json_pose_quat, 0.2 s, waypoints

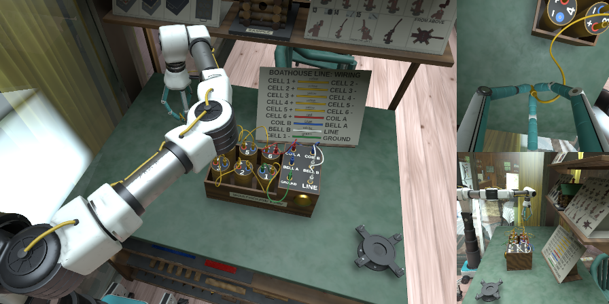R 629 -226 230, -6 5 -100, -93 35 8, 8, tips 0 -11 198, 9 4 199, -10 5 199. Base. Camera -84 -555 992, 60 14 -78, 19 -98 -3
{"arm": {"position": [0.629, -0.226, 0.230], "rotation": [0.013, 0.570, -0.821, -0.038], "gripper": 0.008, "thumb": [0.000, -0.011, 0.198], "index": [0.009, 0.004, 0.199], "middle": [-0.010, 0.005, 0.199]}, "base": [0.000, 0.000, 0.000]}

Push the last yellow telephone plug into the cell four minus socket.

{"arm": {"position": [0.633, -0.273, 0.246], "rotation": [0.044, 0.391, -0.912, -0.114], "gripper": 0.000, "thumb": [0.000, -0.009, 0.197], "index": [0.002, 0.002, 0.197], "middle": [-0.004, 0.003, 0.197]}}
